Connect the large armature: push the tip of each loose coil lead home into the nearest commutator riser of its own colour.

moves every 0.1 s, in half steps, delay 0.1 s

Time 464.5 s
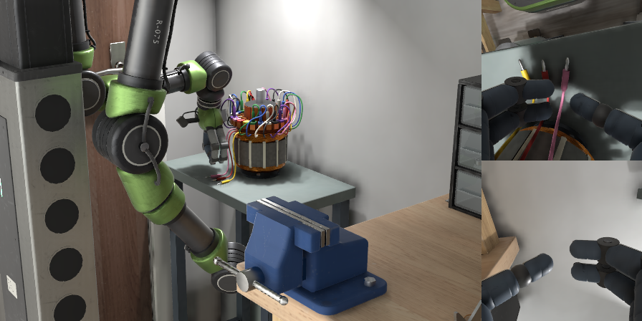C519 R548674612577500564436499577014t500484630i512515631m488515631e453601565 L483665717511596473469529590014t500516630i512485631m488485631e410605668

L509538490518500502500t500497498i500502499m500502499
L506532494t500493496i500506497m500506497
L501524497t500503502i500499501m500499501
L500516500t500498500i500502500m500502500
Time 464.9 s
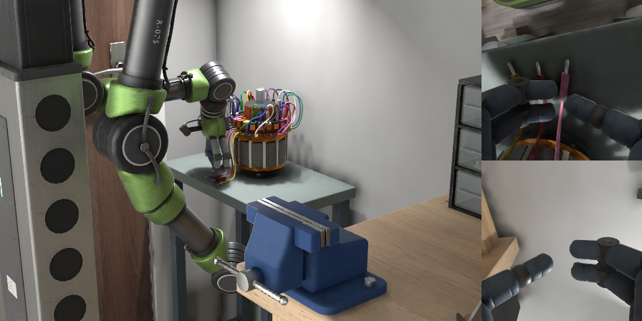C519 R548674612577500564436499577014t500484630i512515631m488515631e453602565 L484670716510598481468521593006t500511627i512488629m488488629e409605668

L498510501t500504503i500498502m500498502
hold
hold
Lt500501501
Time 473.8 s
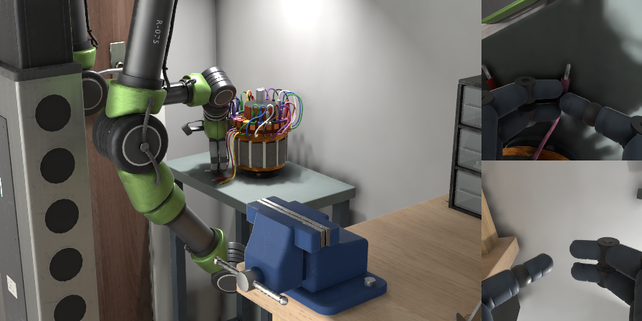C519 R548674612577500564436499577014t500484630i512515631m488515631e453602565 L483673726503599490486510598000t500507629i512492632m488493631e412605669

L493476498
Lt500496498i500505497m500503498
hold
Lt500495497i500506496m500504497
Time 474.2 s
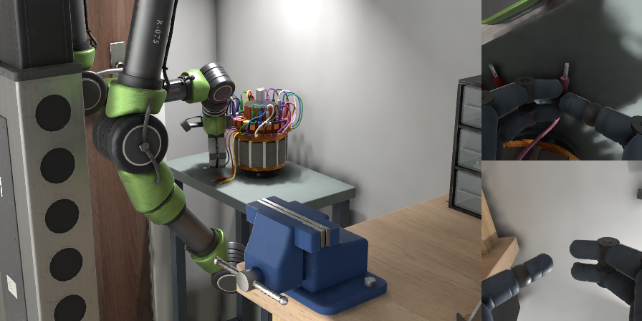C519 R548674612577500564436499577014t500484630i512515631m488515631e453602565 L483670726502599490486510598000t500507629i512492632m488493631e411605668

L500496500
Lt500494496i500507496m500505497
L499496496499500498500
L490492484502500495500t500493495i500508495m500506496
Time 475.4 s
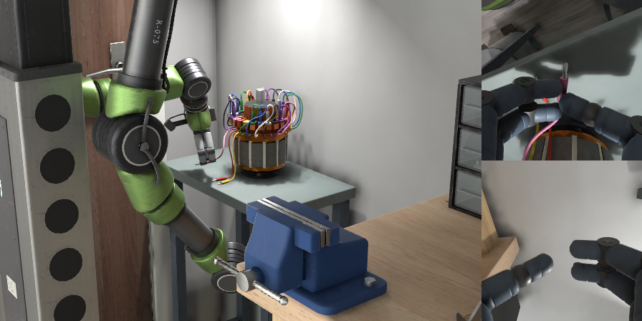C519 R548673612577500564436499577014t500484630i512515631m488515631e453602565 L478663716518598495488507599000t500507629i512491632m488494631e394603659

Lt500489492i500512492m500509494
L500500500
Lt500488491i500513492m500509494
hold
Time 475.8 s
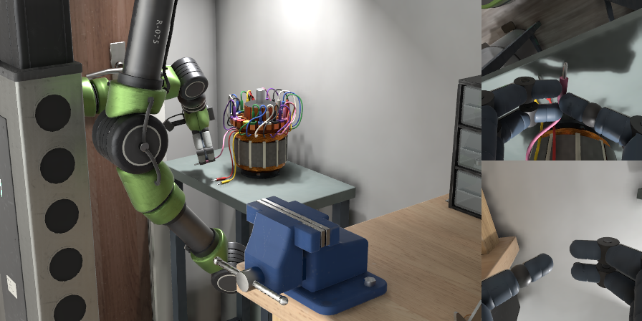C519 R548673612577500564436499577014t500484630i512515631m488515631e453602565 L478663715520598496489507599000t500507628i512491632m488494630e393603659

hold
L500502500t500486490i500514491m500510493
hold
hold
Lt500485489i500515490m500511492
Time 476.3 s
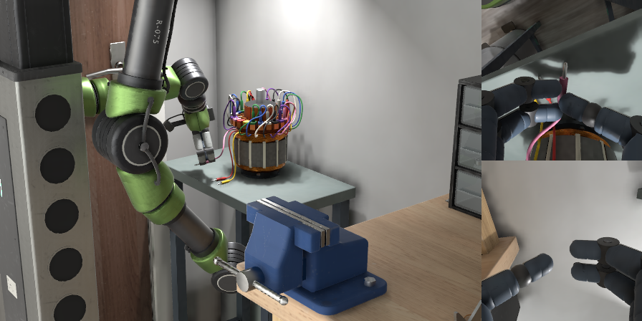C519 R548673612577500564436499577014t500484630i512515631m488515631e453602565 L478663715520598496489507599000t500506628i512491632m488494630e393603659

hold
Lt500484488i500516490m500512492
L490496495501500497500
L474490486504500492500
L458486479504498486500t500483487i500517489m500513491
L450482473505498483500
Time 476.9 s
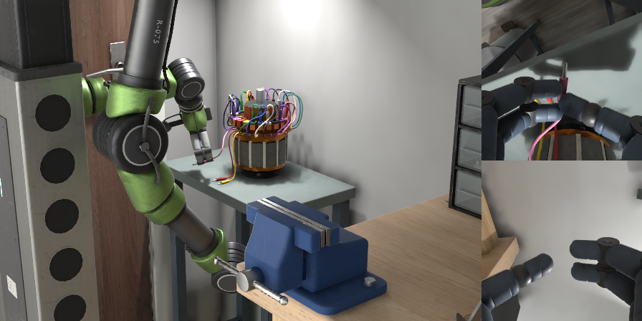C519 R548674612577500564436499577014t500484630i512515631m488515631e453602565 L476662714522597497489506599000t500506628i512491632m488495630e391603658

L458484477504500486500
L474490486503500490500
hold
hold
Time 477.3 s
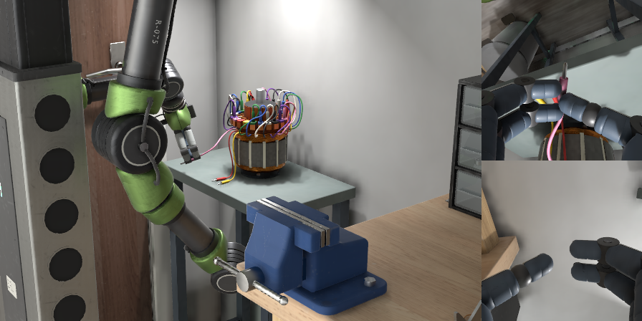C519 R548673612577500564436499577014t500484630i512515631m488515631e453602565 L469660710529596499489505599000t500506628i512491632m488495630e381599651

hold
hold
L512480498511488488500
L526460495521476476500
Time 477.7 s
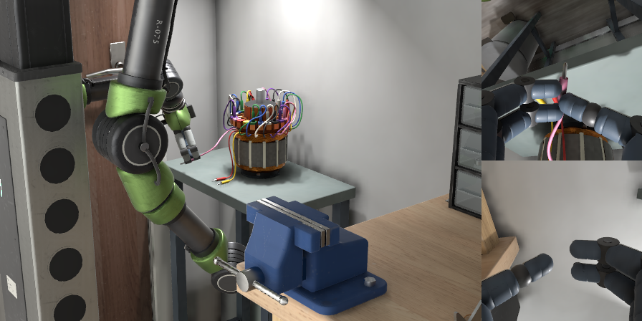C519 R548673612577500564436499577014t500484630i512515631m488515631e453602565 L469660710530595499488505599000t500506628i512491632m488495630e380598651

L533446491530468464500
L533444491532468459500
L528444490533470454500
L526444491531472451500
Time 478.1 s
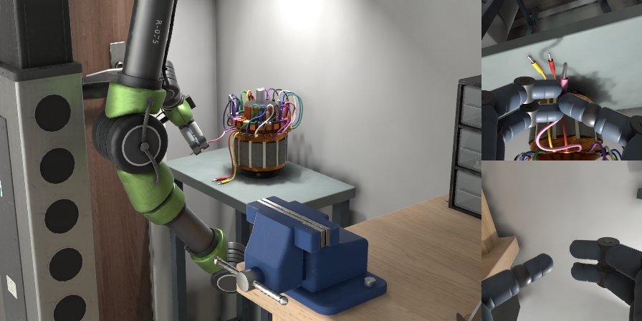C519 R548673612577500564436499577014t500484630i512515631m488515631e453602565 L474652710544588518473494596000t500506628i512491632m488495630e373596656

L527444493529476449500
L528444496529480449500
L533442503530482447500
L534442507530482447500
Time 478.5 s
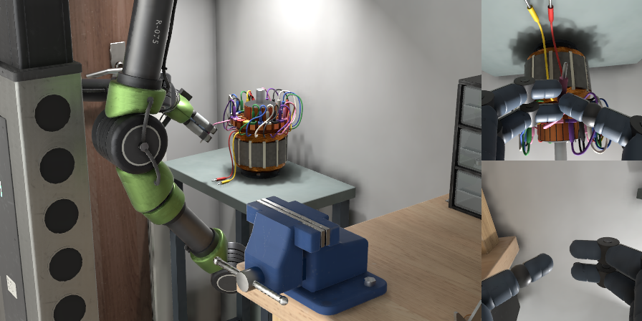C519 R548673612577500564436500577014t500484630i512515631m488515631e453602565 L479642709563567540456488589000t500506628i512491632m488495630e367595666

L539442514529482445500
L542446517527484446500
L542456521524486449500
L542466523521490450500
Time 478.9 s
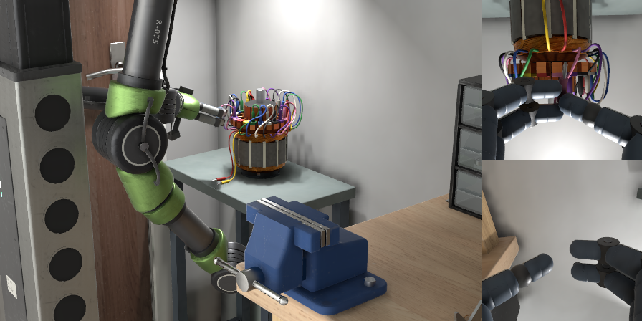C519 R548673612577500564436500577014t500484630i512515631m488515631e453602565 L487630712575532558442490581000t500506628i512491632m488495630e371596672

L543480525519492451500
L543492525517496452500
L531498516511500464500
L516500509
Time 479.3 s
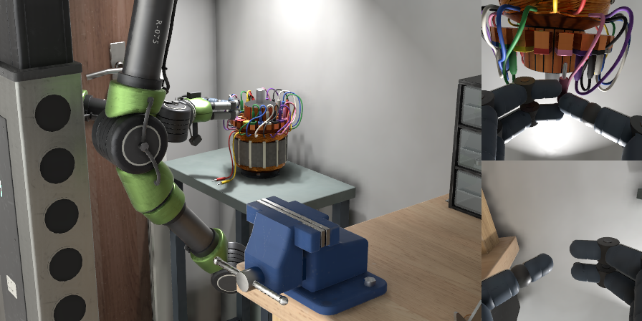C519 R548673612577500564436499577014t500484630i512515631m488515631e453601565 L494626716577506563437498578000t500506628i512491632m488495630e379600670

hold
hold
hold
hold
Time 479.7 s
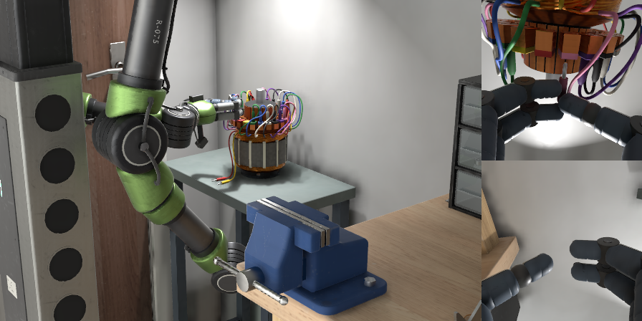C519 R548673612577500564436499577014t500484630i512515631m488515631e453601565 L496626717578498563437501578000t500506628i512491632m488495630e382601669

L503502501499498503500
L503504503
hold
hold
L500504500501500502500
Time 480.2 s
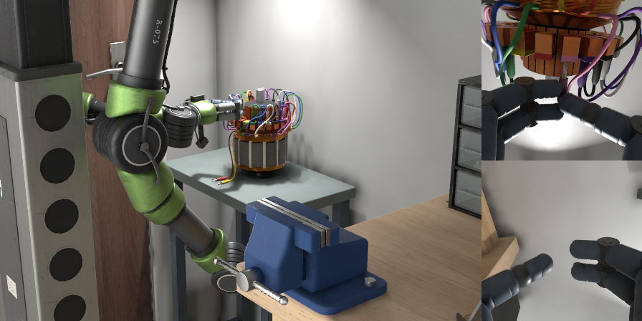C519 R548673612577500564436499577014t500484630i512515631m488515631e453602565 L496627717577499563437501577000t500506628i512491632m488495630e382601669

L500508500
L500512500
L499512498
L499510498
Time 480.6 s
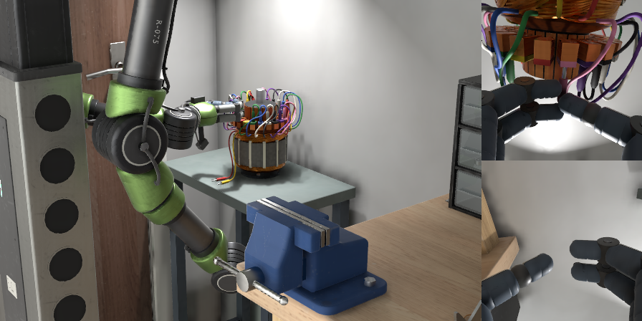C519 R548673612577500564436499577014t500484630i512515631m488515631e453601565 L497628717577500563437500577000t500506628i512491632m488495630e383601669

hold
hold
hold
hold
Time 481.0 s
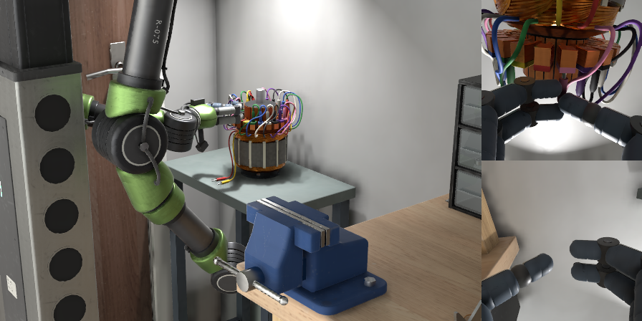C519 R548673612577500564436499577014t500484630i512515631m488515631e453602565 L496629717577500563437500577000t500506628i512491632m488495630e383601669

L497508499t500480483i500520486m500515489
L497514499t500479481i500521485m500517488
L497522499t500478480i500522484m500517487
L497526499
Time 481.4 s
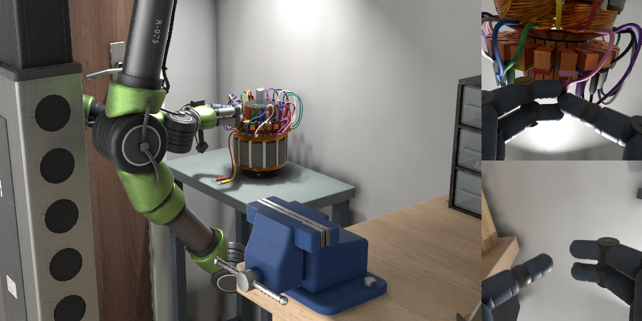C519 R548673612577500564436499577014t500484630i512515631m488515631e453601565 L496630717577499563437500577000t500506628i512491632m488496630e383601669

L497524499
hold
hold
L497508499
L497500499
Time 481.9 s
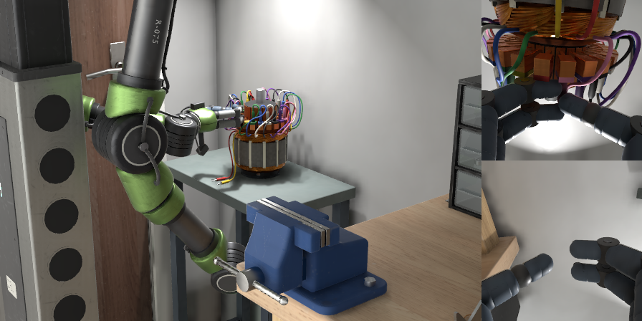C519 R548673612577500564436499577014t500484630i512515631m488515631e453601565 L496631717577499563437501577000t500506628i512491632m488496630e384601669

L497498499t500484486i500516488m500510491
L497498497t500498496i500504495m500499498
L490498491t500509501i500495498m500490501
L482498485t500510502i500493499m500490501
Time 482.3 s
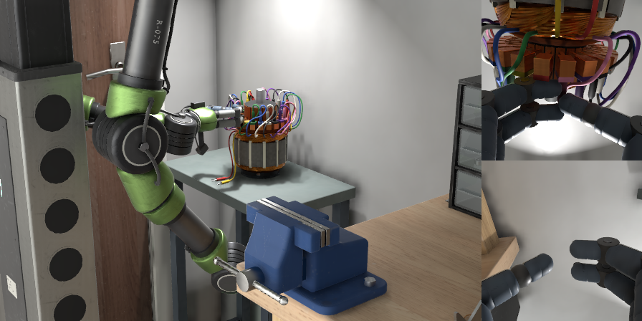C519 R548674612577500564436499577014t500484630i512515631m488515631e453602565 L496631717577500563437500577000t500506628i512491632m488496630e383601669

L470494477t500510502i500493500m500491501
L467490473t500504501m500496500
L476492479i500499500
hold
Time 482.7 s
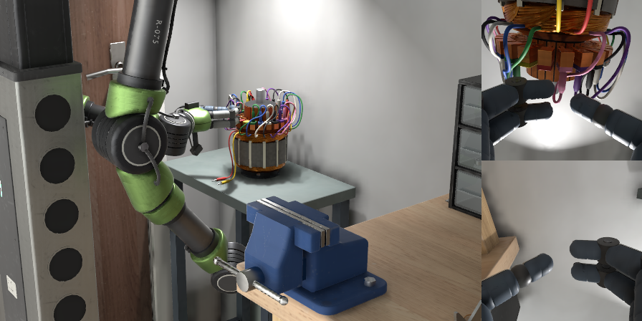C519 R548673612577500564436499577014t500484630i512515631m488515631e453602565 L492630714577500563437500577015t500517629i512485630m488485631e380600671

L497498497
hold
hold
L497514497487498517500
L492528494475496537500
